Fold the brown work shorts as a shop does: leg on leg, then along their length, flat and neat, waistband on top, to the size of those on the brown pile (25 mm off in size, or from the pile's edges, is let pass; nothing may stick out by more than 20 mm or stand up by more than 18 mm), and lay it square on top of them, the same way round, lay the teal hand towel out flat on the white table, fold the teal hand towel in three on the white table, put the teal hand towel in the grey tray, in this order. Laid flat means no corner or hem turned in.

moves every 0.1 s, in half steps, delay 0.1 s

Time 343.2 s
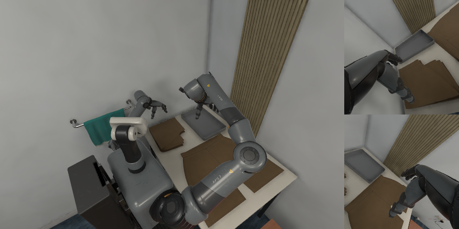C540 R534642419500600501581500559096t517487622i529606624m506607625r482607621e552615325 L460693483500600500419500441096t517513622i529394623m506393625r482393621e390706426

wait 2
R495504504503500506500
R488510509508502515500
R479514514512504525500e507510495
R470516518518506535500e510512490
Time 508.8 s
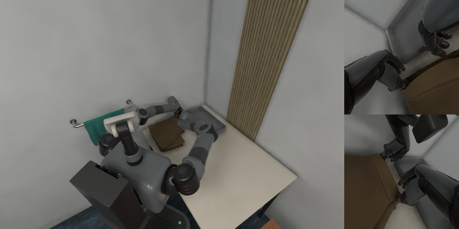C540 R507743504484599505534501594027t517524624i525568625m506568625r486568621e535663398 L494743535470595506425481437026t517475624i525432625m506432625r486432621e435670450

R507484490 L510494503507502492500
R510484490 L510492503504502493500
R512484491 L508492502503502495500
R515482490 L508490502503502495500
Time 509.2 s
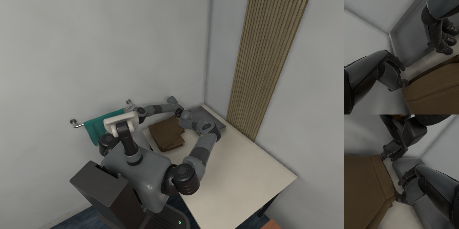C540 R509739502484599505534501594027t517525624i525568625m506568625r486568621e539660396 L496742536475596510423487437026t517475624i525432625m506432625r486432621e432668452

R514484487 L505488503504502493500
R515484485 L506488501504500493500e487482507
R514482483 L504486502505500496500e489476503
R514482483e517476486 L504484500505502496500e485482506
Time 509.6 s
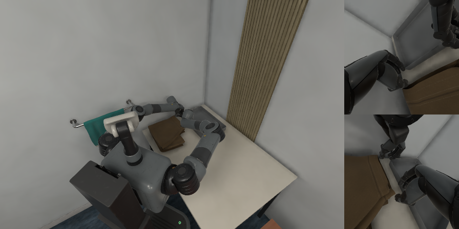C540 R512736498485599505534501594027t517525624i525568625m506568625r486568621e543657393 L498739537479597514422492438026t517475624i525432625m506432625r486432621e430664453

R514482483 L501484498502502496500e484482505
R511480483 L500482496e488484505
R510482482 L499480497
R511480481 L502480496
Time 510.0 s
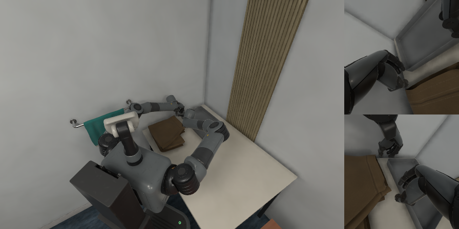C540 R515732495485599505534500594027t517525624i525568625m506568625r486568621e547652390 L498735536481597515422494438026t517475624i525432625m506432625r486432621e427661454

R511484481 L502480496
R510482482 L502478496
R508482481 L502478496
R506482481 L503478495
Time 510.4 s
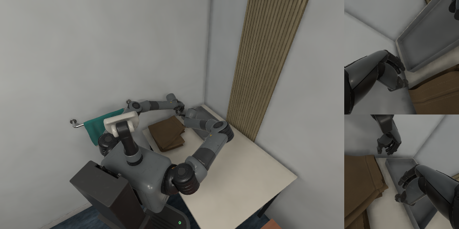C540 R517728491485599505534501594027t517525624i525568625m506568625r486568621e550649386 L499731536481597515422494438026t517475624i525432625m506432625r486432621e425658455

R508482481 L500478496
R505484482 L500478496
R505484482 L500478496
R505486482 L500480496
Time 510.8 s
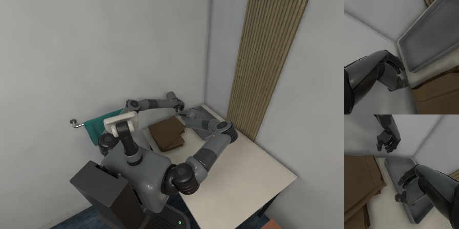C540 R518724487485599505534500594027t517525624i525568625m506568625r486568621e553647383 L499726535481597515422494438026t517475624i525432625m506432625r486432621e424655455

R504486484 L500480496
R503488486 L500480496
R500488487 L500482496
R500490487 L498486495
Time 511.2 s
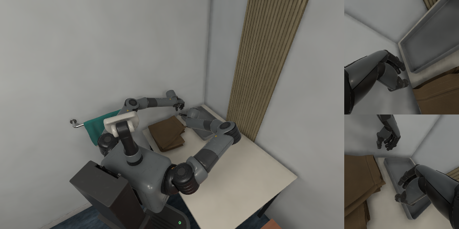C540 R519722484485599505534501594027t517525624i525568625m506568625r486568621e555645380 L499722534481597515422494438026t517475624i525432625m506432625r486432621e422652455

R501492489 L497488496e495484497
R501496494499500502500 L498492499
hold
hold
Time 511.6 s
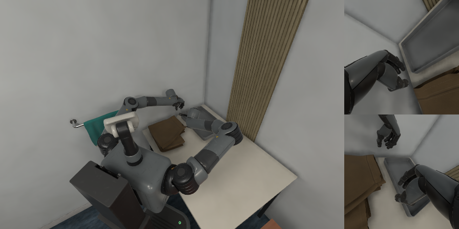C540 R519720482484599505534501594027t517525624i525568625m506568625r486568621e556644378 L499720533481597515422494438026t517475624i525432625m506432625r486432621e422650455

hold
hold
hold
L501500498e495508502
Le486522504
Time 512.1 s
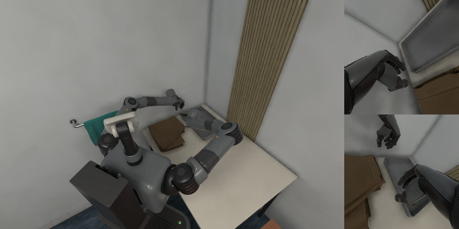C540 R519720482484599505534501594027t517525624i525568625m506568625r486568621e556644378 L499720533481597515422494438026t517475624i525432625m506432625r486432621e421651455

L501500498e481536506
L502498501501500498500e481544506
Re499502502 L502498501e486548504
Le492550502
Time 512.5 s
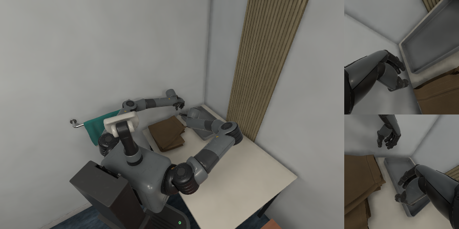C540 R519721482484599505534501594027t517525624i525568625m506568625r486568621e556644378 L499720533481597515422494438026t517475624i525432625m506432625r486432621e418660456

R500498500 L503498499e496548498
Le500548496
Le503544495
L500498500e507544492
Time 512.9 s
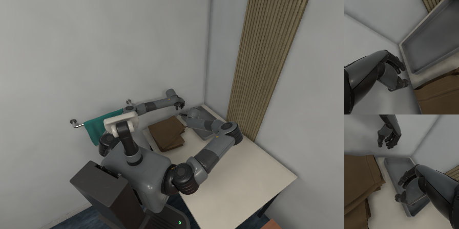C540 R519720482484599505534501594027t517525624i525568625m506568625r486568621e556644378 L499720533481597514422494438026t517475624i525432625m506432625r486432621e418670456

L502496501502502501500e510542490
Le514544487
Le518544484
L500500500e519536485
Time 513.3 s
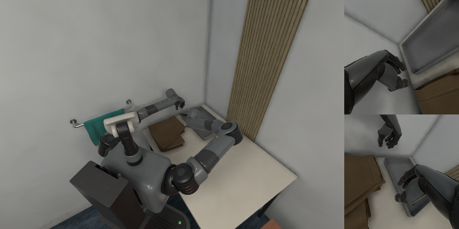C540 R519720482484599505534501594027t517525624i525568625m506568625r486568621e556644378 L499720533481597515421494438026t517475624i525432625m506431625r486432621e421680453

Le512518491
hold
hold
hold
R498500499498500499500t500496500i500504500m500504500r500504500 L499494493497496496500t500505500i500495500m500495500r500495500
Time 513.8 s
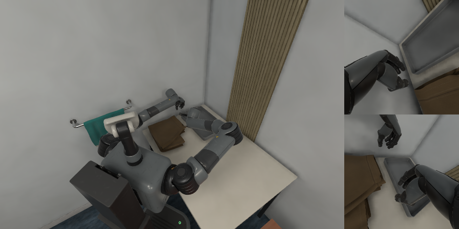C540 R519720482484599505534501594027t517525624i525568625m506568625r486568621e556644378 L499720533481597515422494438026t517475624i525432625m506432625r486432621e422682452

R496500498t500490500i501510500m500510500r499510500 L499490486496492491500t500507500i501493500m500493500r499493500
R495500497496498498500t500486500i501515500m500515500r499512500 L495488484494490490500
R493500496t500483500i502517500m500517500r499514500 L492488482492490489500
R493500496496498498500t500487500i501512500r499513500 L494486478491490488500
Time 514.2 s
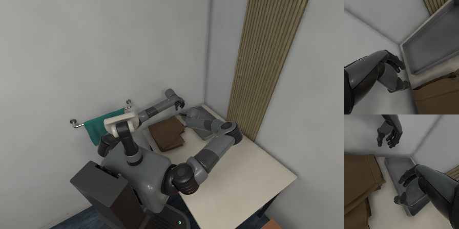C540 R518720482485599503533503594050t517514624i527580625m506580625r485579621e555643379 L498718530486598511425496434039t517481624i526426625m506425625r485426621e418684452

R493500496496498498500m500507499 L493488476489490487500
R493500496496498498500 L493484476490488485500
R493500496496498498500 L491486475490486485500
R492500498495498497500e489488508 L490486472488486484500
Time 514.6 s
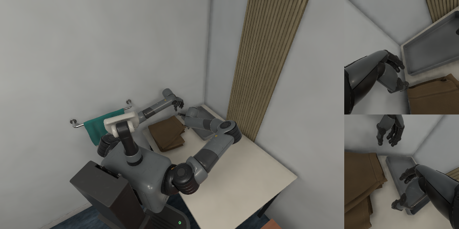C540 R517721481486599500532505595070t516504624i527589625m506590624r484590621e555643380 L497715525496600503431499428040t517481624i526425625m506425625r485425621e412688452

R492500498495496497500 L490486472488486484500
R490500497496496495500 L488488471486486483500
R491502495495498497500 L488488468486484483500
R492502498495498497500 L489490467487484482500
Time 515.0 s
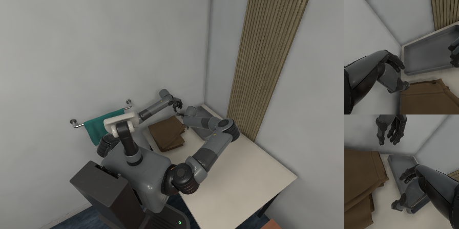C540 R515721480489599496530507595070t516503624i527589625m506590624r484590621e552641382 L495712519509599494439501421040t517481624i526425625m506425625r485425621e405693450

R491502500495498497500 L487490466485484481500
R491504500495496497500 L486492467485484481500
R491504500495496497500 L484492466485482481500
R493504501495498497500 L485494465484482480500
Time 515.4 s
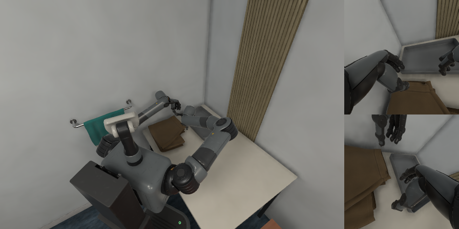C540 R514722480491599492528511595070t516503624i527589625m506590624r484590621e550641384 L493710511525596486450501414040t517481624i526425625m506425625r485425621e398699447

R493504501495498497500 L483494464484482480500
R492504502495496497500 L483496464484482480500
R492504502493496496500 L482498465486482479500
R494504503493498496500 L482500465486484479500
